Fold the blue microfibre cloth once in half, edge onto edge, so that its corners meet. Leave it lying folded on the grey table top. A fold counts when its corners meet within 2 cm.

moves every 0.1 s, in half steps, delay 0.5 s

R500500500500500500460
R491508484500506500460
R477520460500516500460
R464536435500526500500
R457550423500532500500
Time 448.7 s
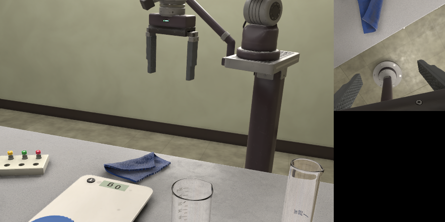C519 R500552479500600500418500558110e536437496

R454560418498536501460
R455566420498538501464
R456572421499538503500
R455576424499538503500
R458580429497538502500
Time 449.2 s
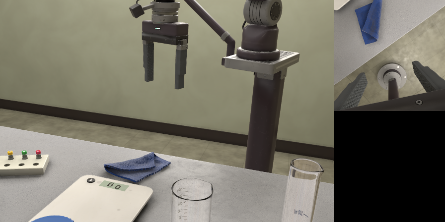C519 R495557469501600501427500568080e532442489

R463584434497536502500
R467580445498532501500
R476568459498526501500
R485544474497518502500
hold
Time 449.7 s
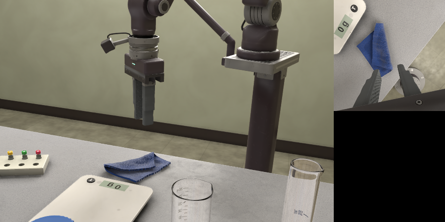C519 R484576449501600501453499589034e522461470

R498504497
hold
hold
R500504500501502502500
R500520500501506502500
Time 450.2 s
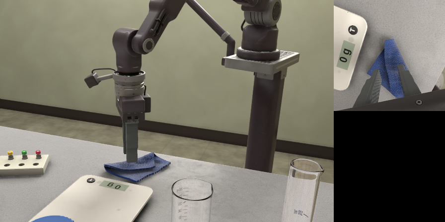C519 R478592439501600500475500597034e516481461

R499534498500508500500
R500538500500506500500
R500530500
R500518500
R500508500
R500504500
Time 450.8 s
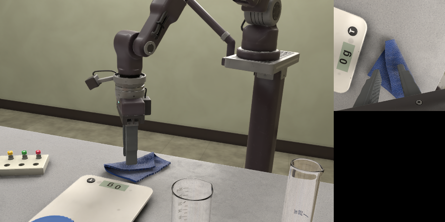C519 R478594438500600500477500597034e517483460

R500504500
hold
hold
R500502500500502500490
R500502500500502500490
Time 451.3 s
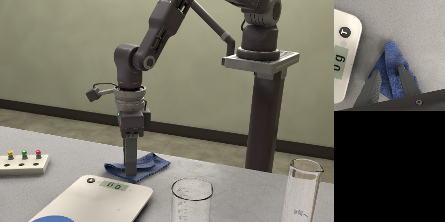C519 R478600438500600500479500598034e516488458

R500502500500500500490
hold
R500504500500500500490
R500504500500500500490
R500502500499500498490
R502502499499500498493
R502502499500500500494
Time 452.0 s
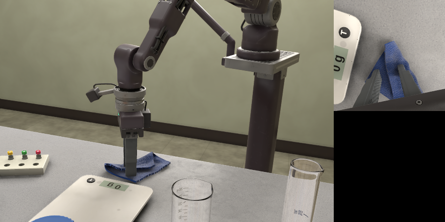C519 R478600438499600501480499598031e516488458

R500504500500500500495
R500498500500498500500
R504478502497492499500
R508456502497484499500
R512442505500472500500
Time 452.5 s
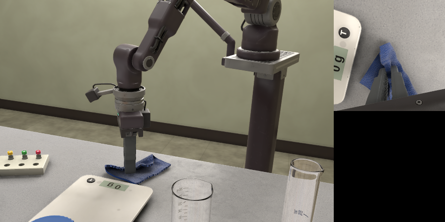C519 R478600438500600501480499598010e516488458

R517442509502464499500
R518448510502460499500
R517458513500460500500
R513474513500460500500
R507488517502462499500
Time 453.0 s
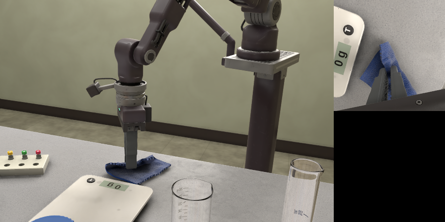C519 R478595439500600499474501597008e516484460

R499504517502464499500
R491518517500468500500
R489530516499476498500
R488534514500486500500
R491522508500494500500
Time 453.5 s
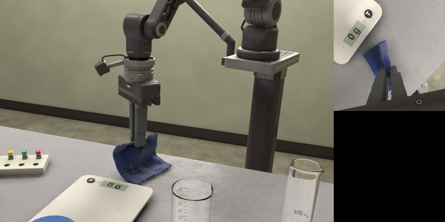C519 R482584441499600500443500582008e519471464

hold
hold
hold
R504502495
R524510481500506500500
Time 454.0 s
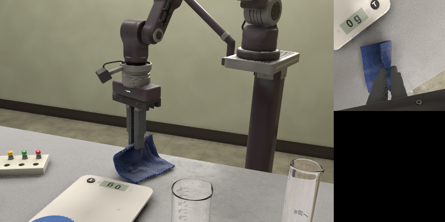C519 R481588445500600500425500566008e514474467

R543522467500510500500
R550534463500512500500
R543542467500512500500
R529538478498510501500
R514530489498508501500
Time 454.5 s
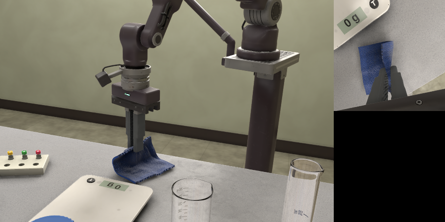C519 R481590445500600500424500565008e514475467

R505516497
hold
hold
R499492498500504500500
R499486498500508500500
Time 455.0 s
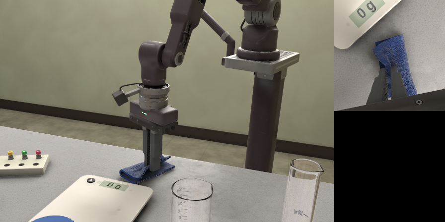C519 R491598438500600500431500573008e520480458

R496488498500514500500
R496498500502516499500
R496508500500512500500
R498514501500506500500
R498512501
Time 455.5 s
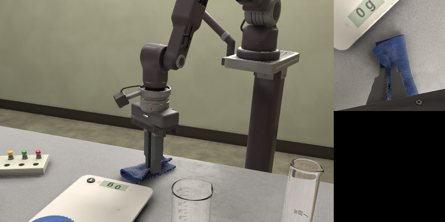C519 R491599437499600500433500575008e521481457

hold
hold
hold
hold
R500500500500500500522
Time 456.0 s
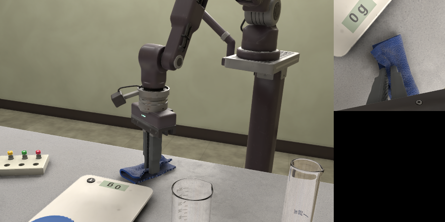C519 R491600437500600500441499580008e521482457

hold
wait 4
R500492500
R500476500
R493454509
R486434527
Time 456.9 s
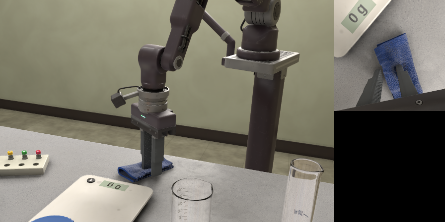C519 R490600437500600500441499580030e521482457

R479420543
R477414551
R474412555
R472414558
R472424556
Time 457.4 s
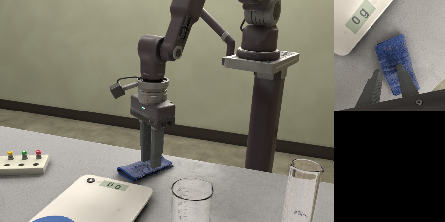C519 R490593439499600500441499581030e522478458

R476444549
R483466533
R491486517
hold
hold
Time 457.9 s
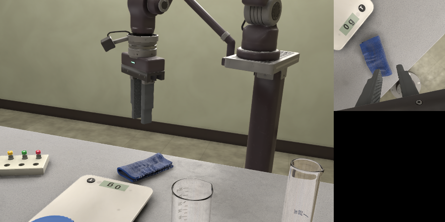C519 R483571452499600500441500581030e521461472

hold
hold
hold
hold
hold
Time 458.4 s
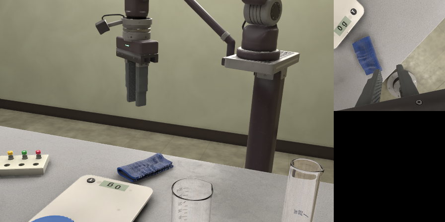C519 R480565458500600500441500580030e521455478

hold
hold
hold
hold
hold
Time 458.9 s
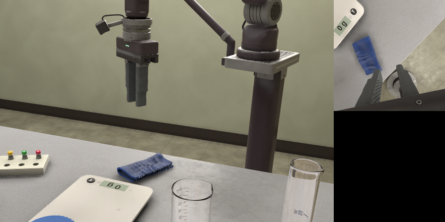C519 R480565458500600500441499580030e521455478

hold
hold
hold
hold
hold
